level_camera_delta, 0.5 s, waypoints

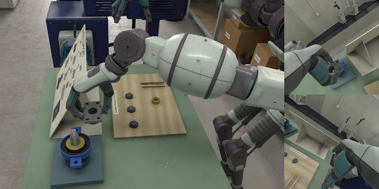R -15 460 1131, 0 100 0, -99 0 -14, 119, tips 21 -14 152, 30 130 154, 6 130 155. L -120 544 618, 1 100 -1, 98 -1 17, 48, tips 22 -23 153, 30 -91 155, 6 -91 155. Base. Camera 1658, 3 61 79, 100 -5 0

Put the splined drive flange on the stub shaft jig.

R500500500500500500500t500500500i500500500 L446507463499500501485t501481497i500514497m500506499 B500500500
